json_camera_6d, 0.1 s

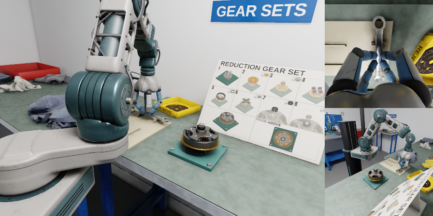R -65 13 874, -3 93 36, 99 -3 17, 16, tips 0 -17 156, 18 0 156, 0 18 156, -18 0 156. Base. Camera 371, 4 -93 -36
{"arm": {"position": [-0.065, 0.013, 0.874], "rotation": [-0.164, -0.356, 0.920, 0.986, -0.027, 0.166], "gripper": 0.016, "thumb": [0.000, -0.017, 0.156], "index": [0.018, 0.000, 0.156], "middle": [0.000, 0.018, 0.156], "ring": [-0.018, 0.000, 0.156]}, "base": [0.000, 0.000, 0.000]}

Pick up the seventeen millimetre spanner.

{"arm": {"position": [-0.061, -0.024, 0.858], "rotation": [-0.165, -0.357, 0.919, 0.986, -0.026, 0.166], "gripper": 0.001, "thumb": [0.000, -0.010, 0.152], "index": [0.005, 0.000, 0.149], "middle": [0.000, 0.005, 0.149], "ring": [-0.004, 0.000, 0.149]}, "base": [0.000, 0.000, 0.000]}
